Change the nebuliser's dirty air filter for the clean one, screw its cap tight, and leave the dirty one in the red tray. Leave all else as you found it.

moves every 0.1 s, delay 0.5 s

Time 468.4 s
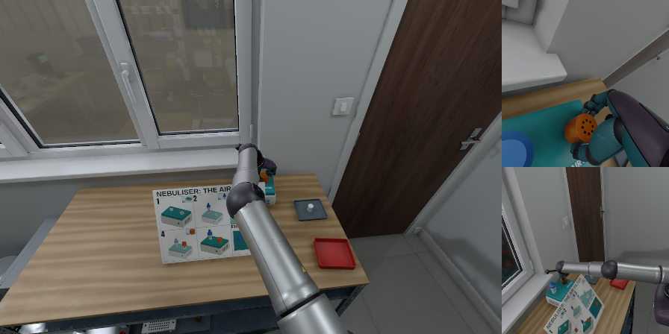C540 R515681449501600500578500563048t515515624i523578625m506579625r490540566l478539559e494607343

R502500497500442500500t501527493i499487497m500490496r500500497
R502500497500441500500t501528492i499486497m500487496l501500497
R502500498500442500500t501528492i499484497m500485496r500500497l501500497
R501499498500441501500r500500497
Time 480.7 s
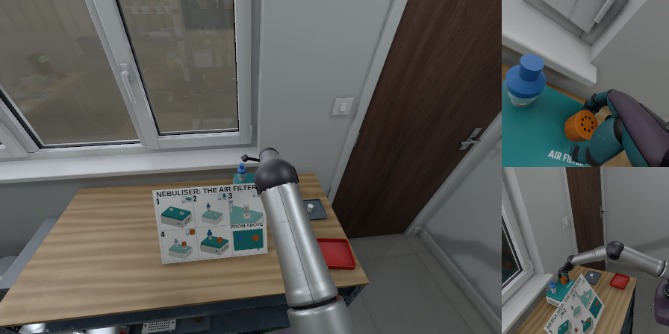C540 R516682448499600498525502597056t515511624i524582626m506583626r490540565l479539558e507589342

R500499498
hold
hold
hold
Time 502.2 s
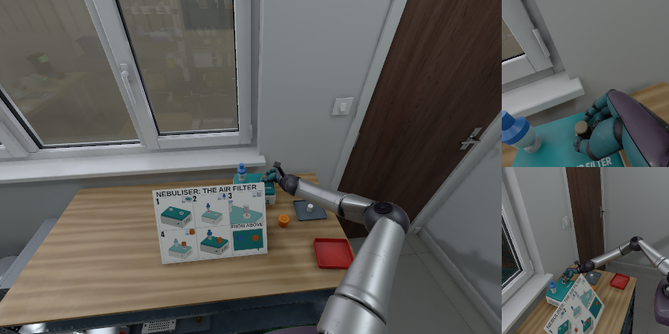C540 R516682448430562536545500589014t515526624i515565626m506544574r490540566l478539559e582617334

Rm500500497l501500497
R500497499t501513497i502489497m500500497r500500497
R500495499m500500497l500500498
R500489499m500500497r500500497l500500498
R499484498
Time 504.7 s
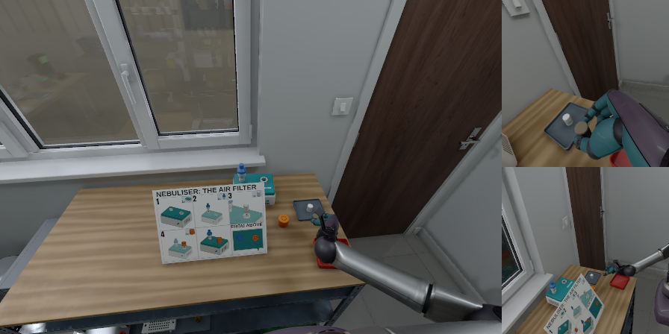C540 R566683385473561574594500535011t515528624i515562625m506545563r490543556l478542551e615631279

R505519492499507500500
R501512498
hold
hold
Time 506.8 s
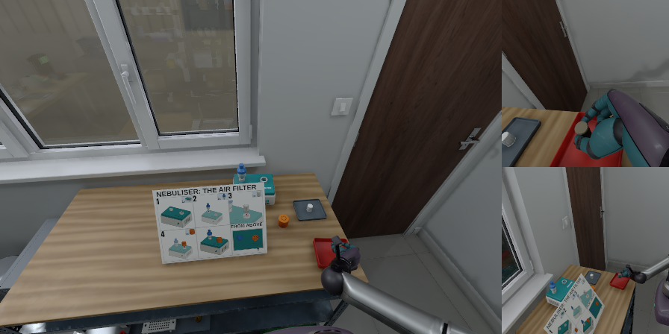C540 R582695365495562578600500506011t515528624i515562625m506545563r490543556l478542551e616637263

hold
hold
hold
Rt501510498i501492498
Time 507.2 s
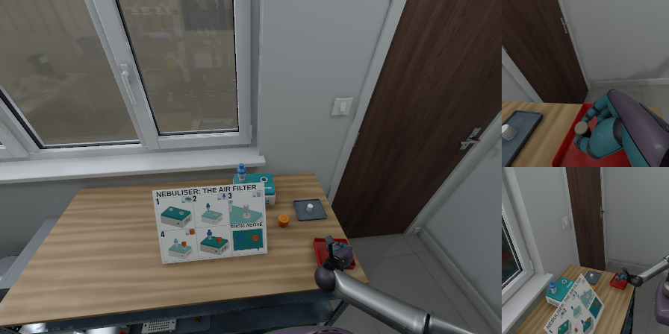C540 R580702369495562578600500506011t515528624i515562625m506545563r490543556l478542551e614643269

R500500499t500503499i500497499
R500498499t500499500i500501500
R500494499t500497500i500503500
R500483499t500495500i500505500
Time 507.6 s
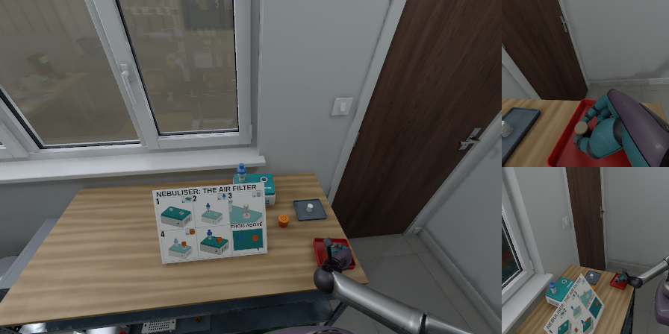C540 R580705369495562578600500506011t515528624i515562625m506545563r490543556l478542551e614645269

R500471503501497500500t500483499i500518499m500499505r500498504l500500503
R500467520501490500500t500486500i500517500m500499504r500499504l500499503e506471499
R501470541501481500500t500491500i500512500m500500506r500498507l501498506e505464506
R501480559501475500500m500500506e504464515
R501488569501471500500m500500506r500500504l500500503e501466525
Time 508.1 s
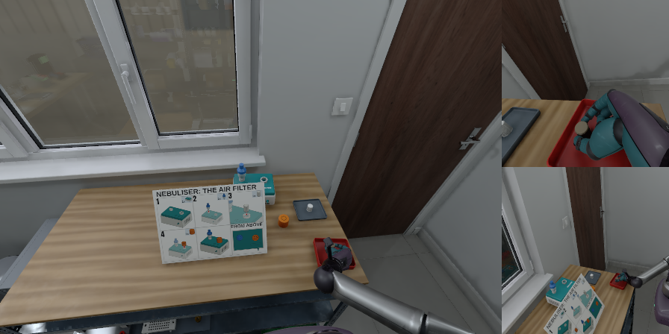C540 R580705369495562578600500506014t515526625i515564626m506545563r490543556l478542551e614644269

R501495573500469500500m500499505r500500502l500500502e498472532
R501497574500469500500r500500502l500500502
R501500566500472500500m500500501
R501503555501476500500
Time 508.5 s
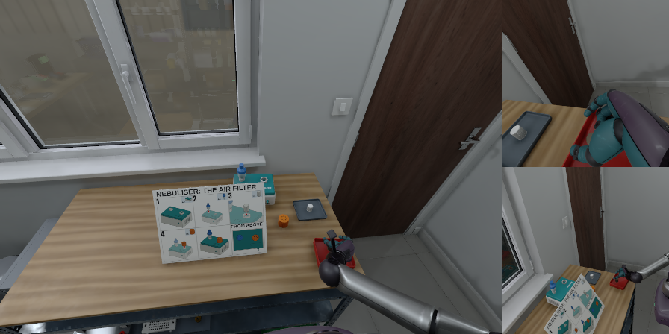C540 R580697372490562578599500512035t515512624i515580625m506544567r490542559l478541554e616636269

R501510535501483500500r500499501l500499501
R500514518500489500500
R499513505
hold
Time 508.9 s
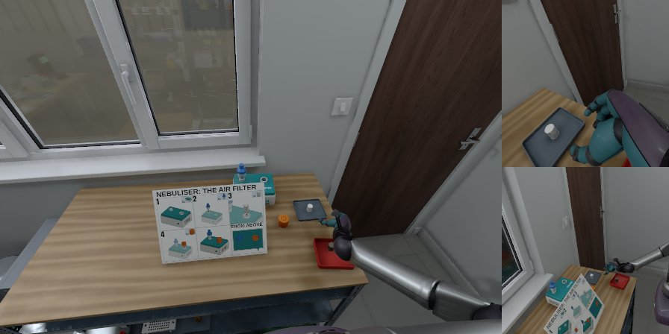C540 R580693398462561569588500548036t515512624i515582625m506543574r490541564l479540558e616626279

hold
hold
hold
hold
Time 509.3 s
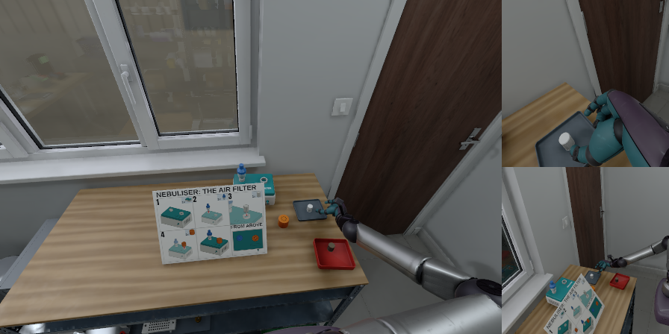C540 R580696412447561559574500567036t515512625i515582625m506544574r490540566l478539560e613625289

hold
hold
R499499498
hold
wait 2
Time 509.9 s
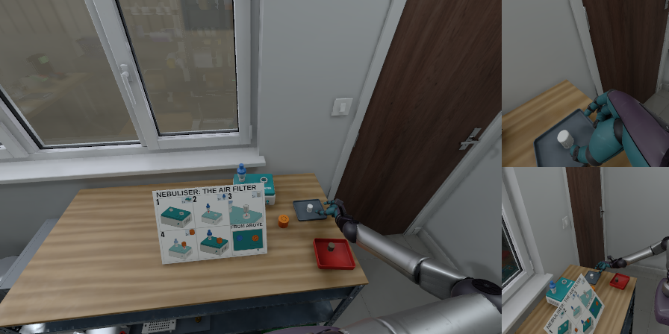C540 R580698413446561558573500568036t515512625i515582625m506544574r490540566l478539560e613627289

R489505505t500505500i500495500
R479511512
R473517517501499500500i500495500
R476518518t500504500i500495500
R482515514t500504500i500495500
R488510510t500504500i500495500
Rt500504500i500495500
R497501501t500504500i500495500
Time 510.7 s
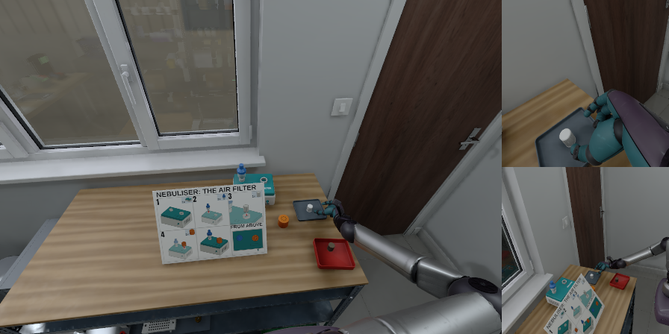C540 R577700415446561558573500568031t515515625i515578626m506544574r490540566l478539560e612629292

Rt500505500i500495500
R499499499t500505500i500494500
Rt500505500i500494500
Rt500505500i500494500
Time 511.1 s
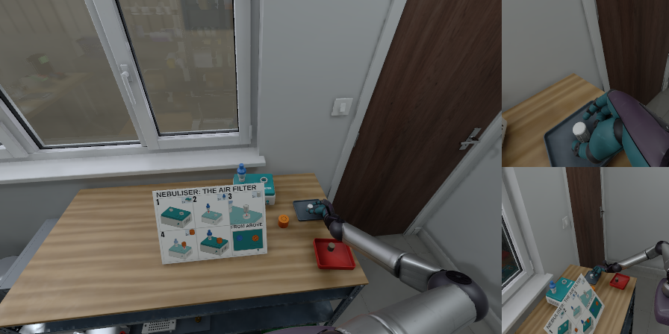C540 R571705420446561558573500569024t515519625i515573626m506544574r490540566l478539560e610635298

Rt500505500i500494500
Rt500503499i500496499
Rt500507498i501492497m500500498r500501498l501501498
Rt501512497i502488496m500500497r500500497
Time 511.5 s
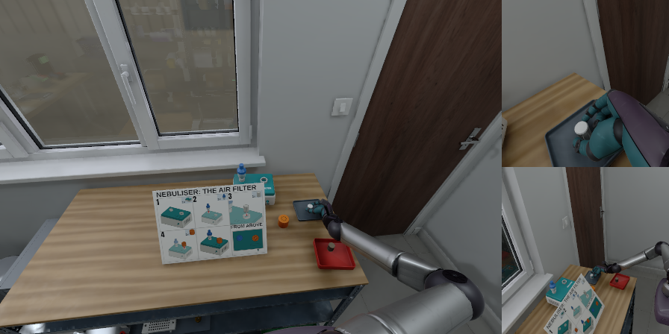C540 R570706420446561558573500569016t515524625i515567626m506544574r490540566l478539560e609636298

Rm500500497l501501497
Rt501514497m500500497r500500497l501500497
R499492499m500500497r500500497
R499479499500498500500i502488496m500500497r500500497l500500498
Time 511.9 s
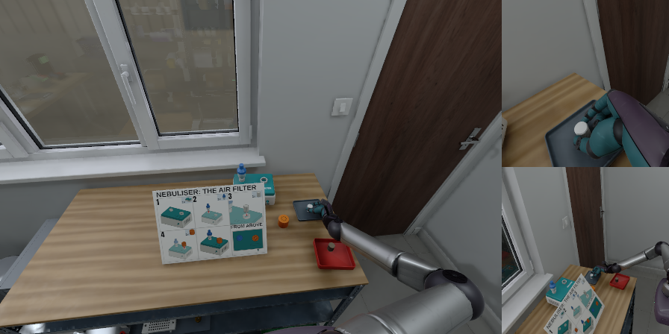C540 R570706421446561558573500568012t515527625i515563626m506544574r490540566l478539560e609636298

R491465504500495499500m500500497r500500497l500500498
R477456511500492499500
R460454519500490500500t501512497m500500497r500501497l500501498
R449456524500489500500e479457536
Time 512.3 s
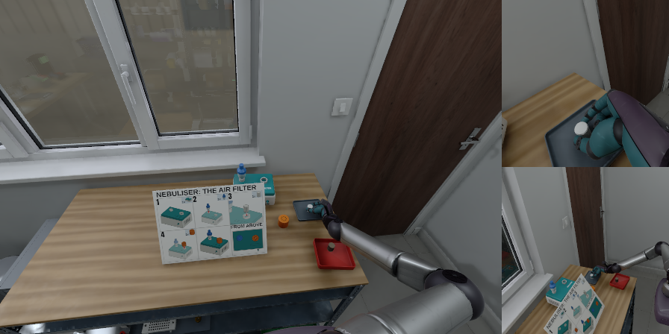C540 R570706420446561558573500568011t515527625i515562625m507544571r490540563l479540557e609636298

R445459526500489500500m500500497l500501498e475460536
R444461526500489500500m500500497r499501498l500501498
R443461526500489500500
R443462527500489500500
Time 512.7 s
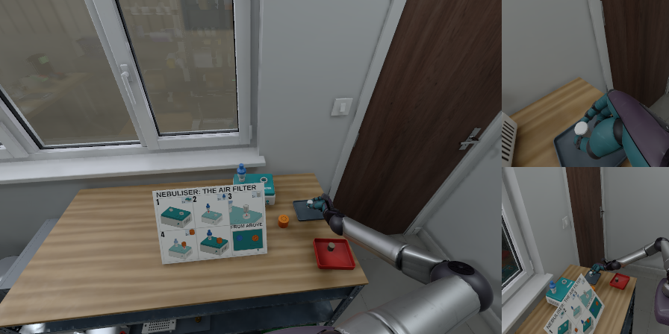C540 R569699421444561556571499571010t515528625i515562625m507544568r491540560l479540555e609626301

R446468526500489500500m500501500r500502499
R453480522500490500500
R466494516500492500500
R482507508501495500500
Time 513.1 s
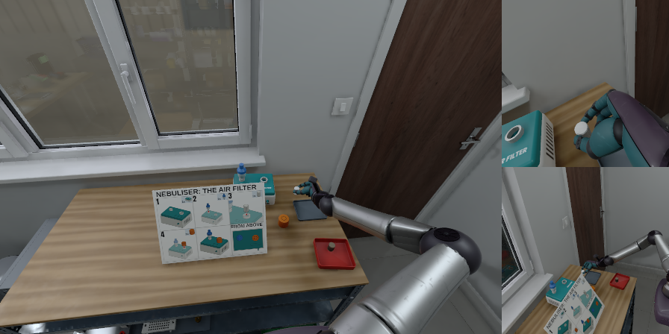C540 R550682430437561548560500580010t515528625i516562625m507544564r490541557l479541552e602611313

R494512503501497500500
hold
hold
R500500499
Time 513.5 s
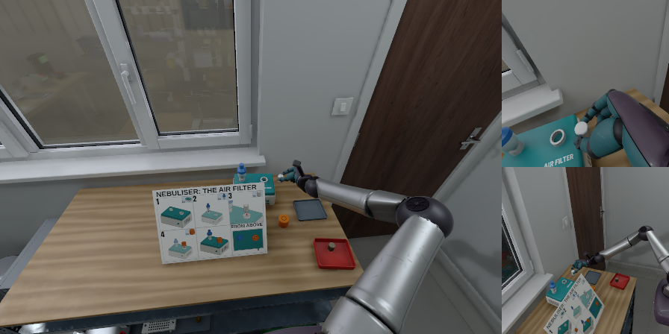C540 R534672439432561540550500586011t515528625i516562625m507545563r490542556l478541551e589599325

hold
hold
R494500502
R487500506
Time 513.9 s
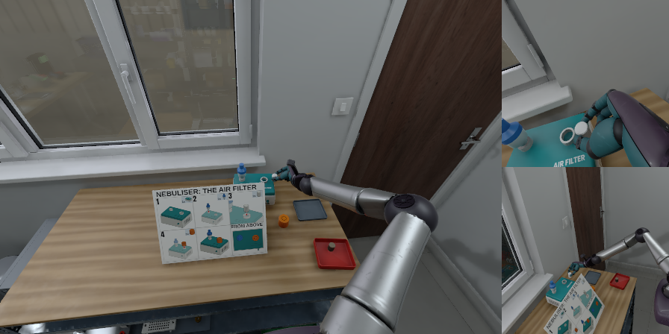C540 R527674442429561536545499589011t515528625i516562625m507545563r490543556l478541551e587603328

R479501510
R473501513
R474501513
R477502512
R484503508
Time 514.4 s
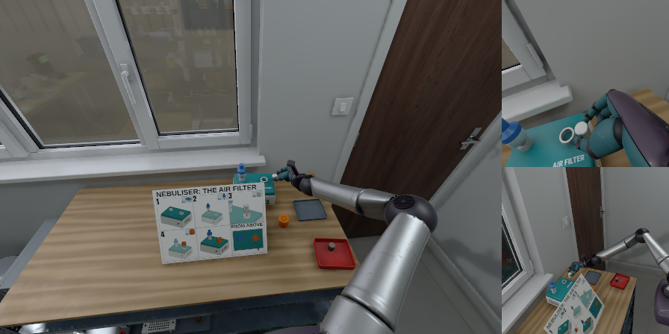C540 R527675442429561536545499589011t515528625i516562625m507545563r490543556l478541551e587604328

R490505504
R496504501
hold
hold
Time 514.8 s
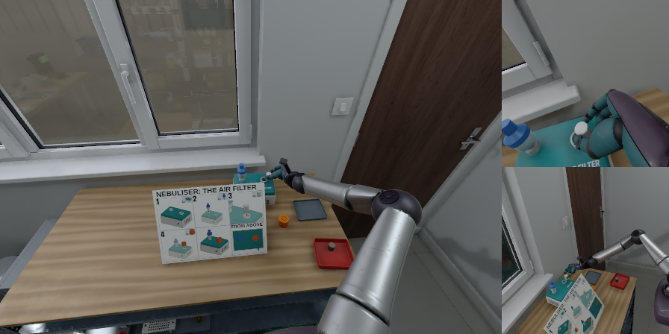C540 R520675446429561536544499590011t515528625i516562625m507545563r490543556l478541551e581604333

hold
hold
hold
hold
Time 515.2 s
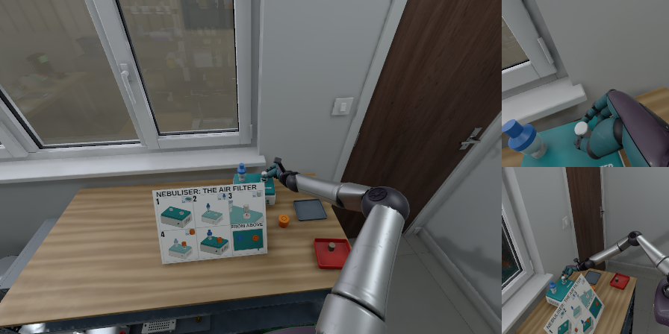C540 R515677449429561536545499589011t515528625i516562625m507545563r490543556l478541551e577605336

R501499499
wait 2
R500501499
R500503498
R500505498
R500506499
R500506499
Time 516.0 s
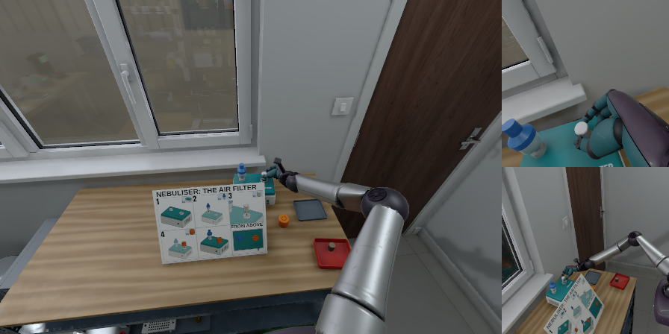C540 R515677449429561536545499589011t515528625i516562625m507545563r490543556l478541551e577606336

R500507499
R500507499
R500506499
R500505499
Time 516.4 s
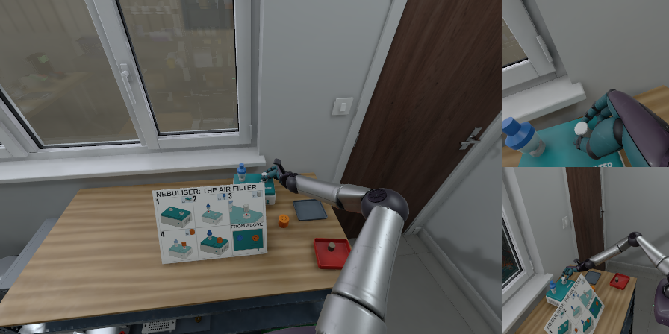C540 R516678449429561536545499589011t515528625i516562625m507545563r490543556l478541551e578607336

Rt502513497i502489497
R500502499
hold
hold
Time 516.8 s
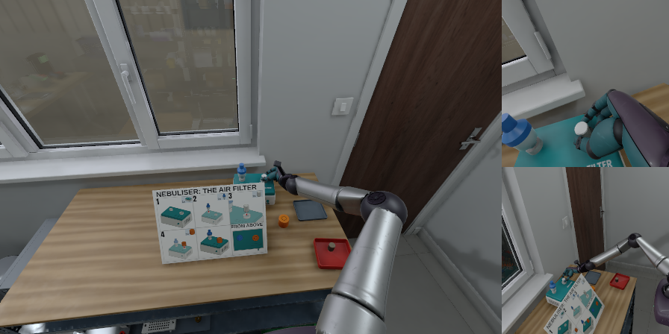C540 R516681449429561536545499589011t515528625i516562625m507545563r490543556l478541551e578609336

Rt500512497
R499500499t500506499i500495499
R499499499t500499500i500501500
R499498499t500497500i500502500
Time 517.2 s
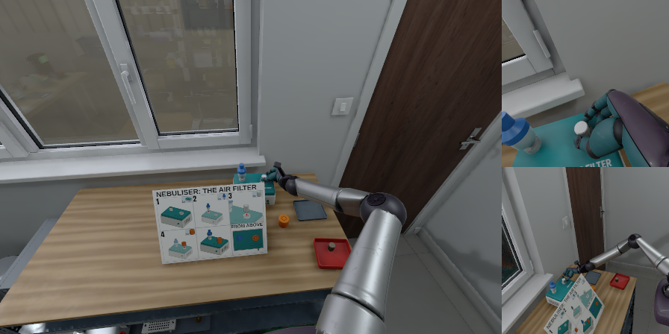C540 R516682449429561536545499589011t516528625i516562626m507545563r490543556l478541551e578611337

R500494499t500496500i500504500
R500474499t500489500i500512500m500499503r500498502l500499501
R500453499t499490500i499513500m500500506r500499504l500499503
R500443499t499493499i499509499m500500506r500497505l500499503
R499450498t499498499m499500506r500499506l501498506
R500468499m499499505l501499504
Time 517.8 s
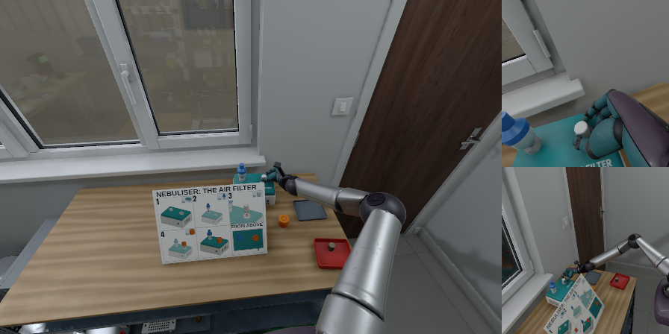C540 R516682449429561536545499589014t516526625i516564626m507545563r490543556l478541551e578611337

R499484499m500499504r500500504l500500503
Rl500500502
Rr500500502
Rm500500501r500500502
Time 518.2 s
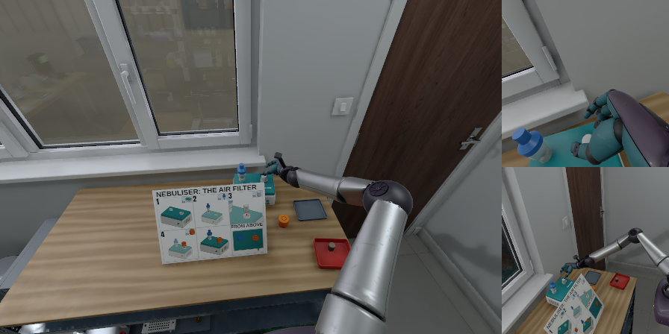C540 R515670449429561536545499589029t516516625i515576626m507545568r490541559l478540554e576599335

Rl500500501
Rt500500501i500501501
Rt500494502i502509502m499501512
Rt500483501i504519501m498514535
Rt500476499i506521500m499537547
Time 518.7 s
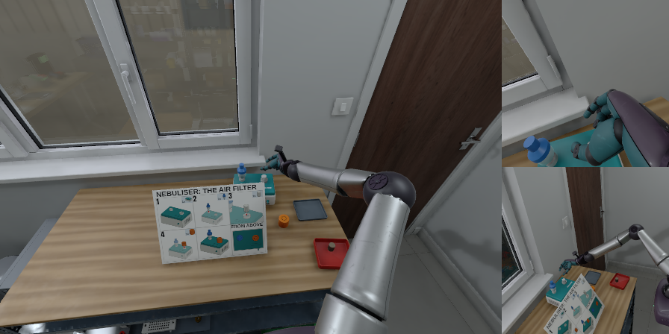C540 R515662449429561536545499589029t515516624i515577625m507544574r490540565l478539559e573591334

Rt500478497i506517498m501558537
Ri505511497m502545517
Rm501527502
Rm500512500
Rm500507500
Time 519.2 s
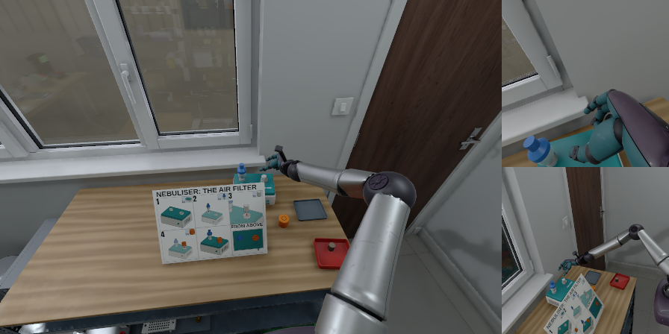C540 R515662449429561536545499589040t515510626i517586627m506544588r490540566l478539560e573591334

hold
hold
hold
hold
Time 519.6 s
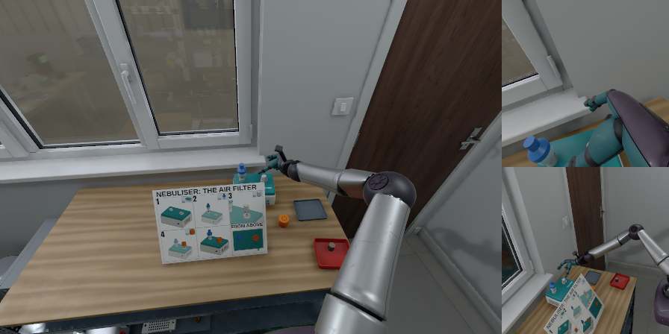C540 R515662449429561536545499589096t515489623i523601626m506601625r490540566l478539560e573591334

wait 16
R501500497499498499500t500502501i501501500m500499500
R505504488497488493500t500518502i501491500m500488500
R511509477495477485500t500517502
R516513467495468479500t500513500i500491499m500488500
R517516462495465477500t500497500i500500499m500499500
R518517459497463475500t500503500i500498500m500496500r500500499l501500499e496489496
R517519457500462475500t500502500i500496500m500495500r499500500l501500500e498491496
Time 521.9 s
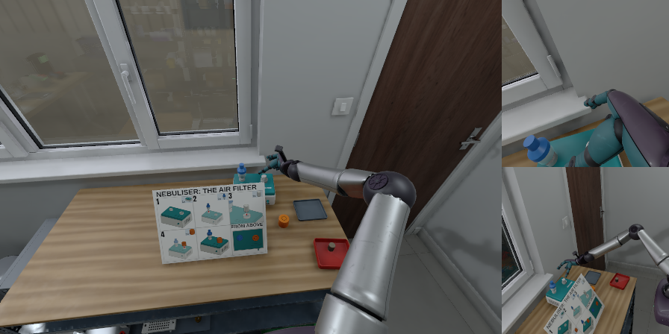C540 R516663448429562535544499590096t515489623i524601626m506606625r490540566l478539560e573591334

R518520453504461474500t500502499m500495500e505493493
R519521449506460474500t500501500m500496500
R520524444510459475500t500503500i500498500
R520526443512459476500t499500500i500499500m501500500r501500500
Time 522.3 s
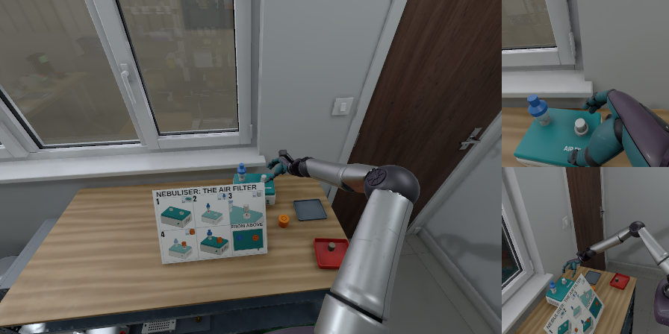C540 R520668437438578507509499600076t515502625i524592625m506594625r490540566l478539560e570585332

R518527448513462480500t500504500i500498500m500498500r501500499
R514526458513467483500t500499500i500501500m500499500r501500500
R508525474511475488500i500501500
R503522487508483492500t500499500i500501500
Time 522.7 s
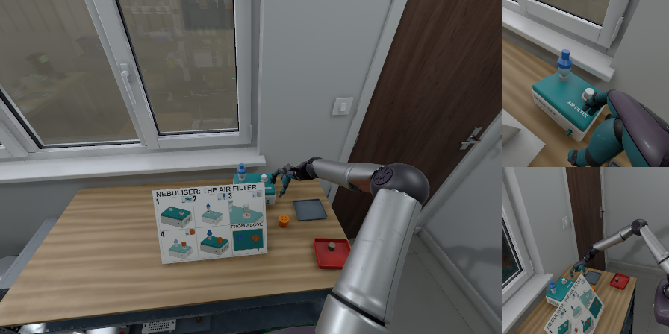C540 R527676420467594488464499593068t515505625i524588625m506588625r489540566l479539559e572581329

R501515495505490496500r499500500
hold
R500502499
hold
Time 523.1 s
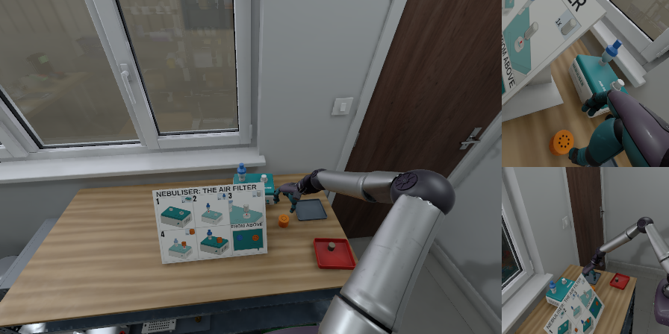C540 R534685404495600494428500569065t515507625i524587625m506587625r491540566l479539559e579580323

hold
hold
R499513499t500503500i500495500m500495500
R499527499
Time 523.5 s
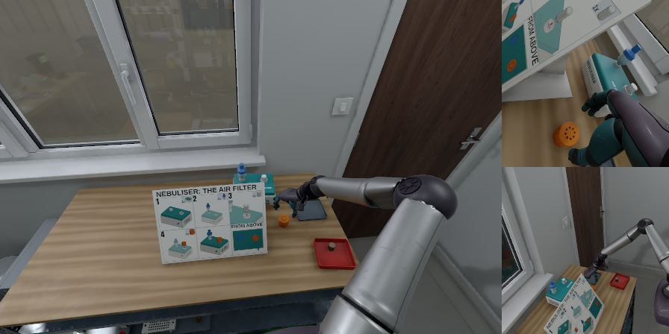C540 R535690402500600500420500560066t515507625i524587625m506587625r490540566l479539560e582584323

R499538499t500504500i500495500m500495500
R500537499t500503500i500495500m500495500
R500529498t500504500i500495500m500495500
R500519498i500495500m500495500
R500510499t500504500i500495500m500495500
Rt500504500i500495500m500495500
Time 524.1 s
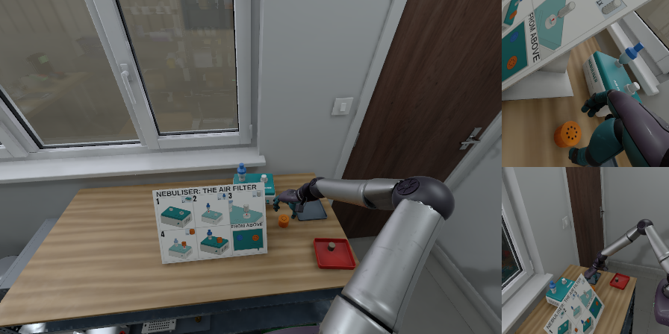C540 R535694403500600500420500560060t515508625i524584625m506583625r490540566l479539560e582587325

Rt500504500i500495500m500495500
Rt500505500i500495500m500495500
Rt500500499i500495500m500499500
Rt500505499i500498499m500497499
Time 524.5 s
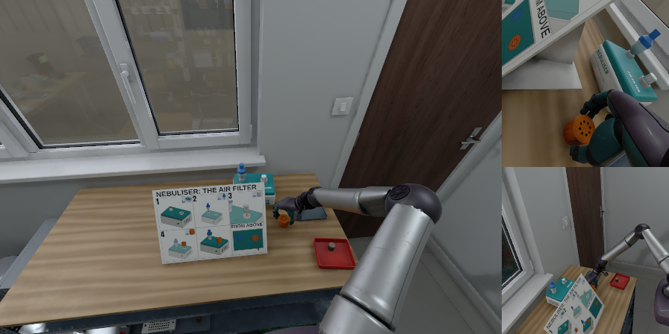C540 R535705402500600500420500560051t515512625i524578625m506578625r490540566l479539560e584594327

Rt501517497i499493498m500492497r500501498l500500498
Rt502528494i498489497m500488496r500500497
Rt503530493i498487497m499487495l501500497
Rt503530493i498486497m499486495r500500497
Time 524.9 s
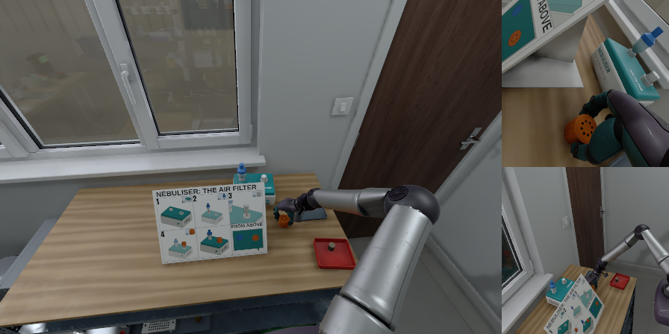C540 R535706402500600500420500560043t515515625i524573626m506573626r490540566l479539560e584595328

Ri498485497m500485495r500500497l501501497
Rt502529493
R499486501500501500500r500500497l500500498
R498462504500503500500l500500498
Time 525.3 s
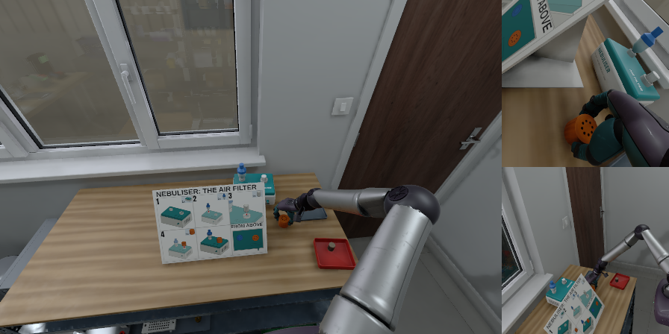C540 R535706402500600500420500560040t515517624i524571625m506572625r490540564l479539558e584595328

R494441513500505500500
R488433524500505500500t502529492r500501497l500501498
R482435535500505500500
R479438542500505500500
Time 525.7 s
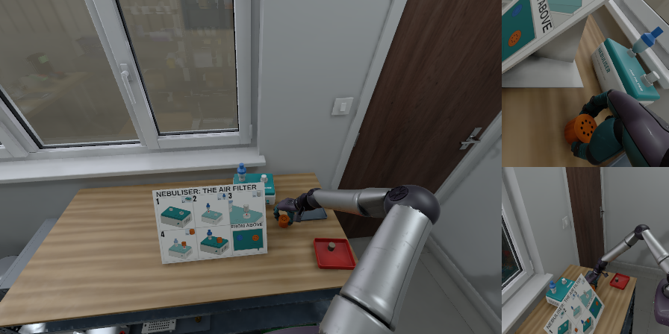C540 R535706402500600500420500560039t515517624i524571625m506571625r490540561l479540555e584595328

R478443547500506500500r500501499l500501499
R476448552500507500500
R473459557500507500500
R470473563500508500500r500501499
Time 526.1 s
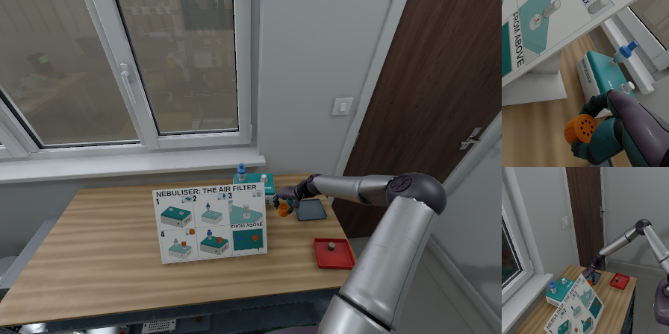C540 R533688408500600500423500564039t515517624i524571625m506571625r490540558l478540553e579585326

R471489561500507500500
R474501555501507500500
R482510539501506500500
R490516522501505500500
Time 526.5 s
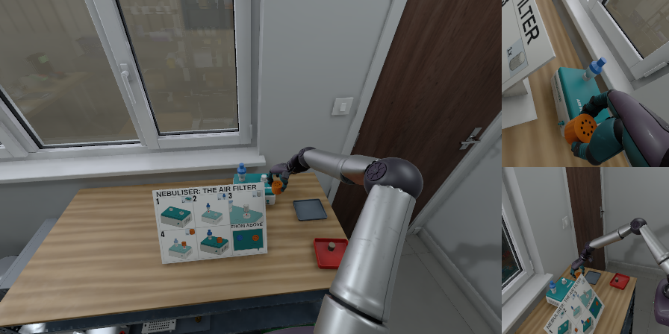C540 R525669425500600499428500569039t515518624i524571626m506571625r490541557l478541551e567578330

R497516508
R500511501
hold
hold
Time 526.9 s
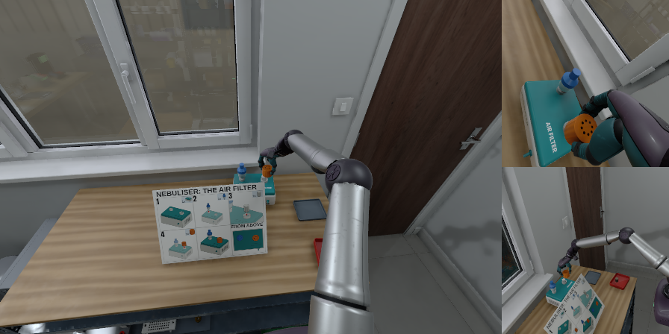C540 R516666445500600499434501575039t515518624i524571626m506571625r490542556l478542551e552587341

hold
hold
R500505499
R500512499
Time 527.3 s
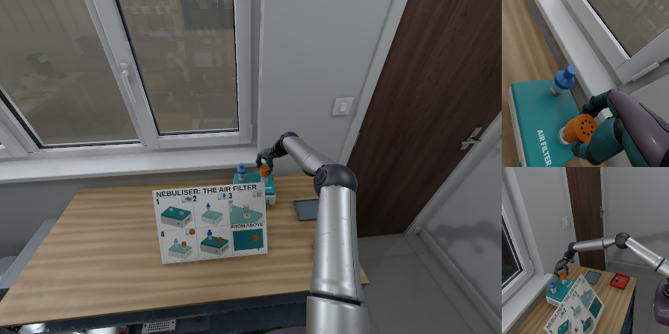C540 R515670449500600499437500577039t515518624i524571626m506571625r490542556l478542551e547594345

R500518499
R500519499
R501516499
R501513498
R501510498
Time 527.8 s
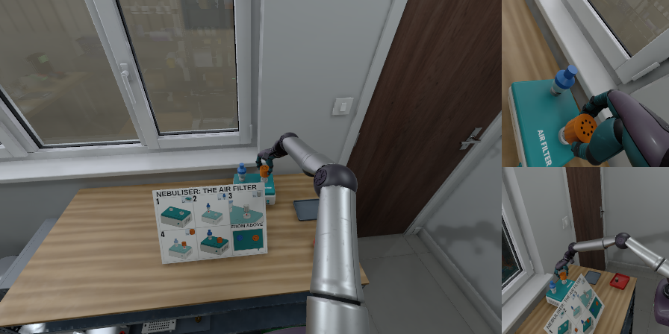C540 R515671449500600499437500577039t515518624i524571626m506571625r490542556l478542551e548595345

R500506499
R500503499
hold
hold
